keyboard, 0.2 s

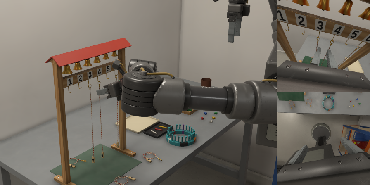R 357 297 1343, 0 100 0, 42 0 91, 110. L -134 489 1264, -72 38 58, 63 0 78, 20. Base. Camera 835, 0 36 93, 100 0 0

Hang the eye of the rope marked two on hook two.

L> d27 w33
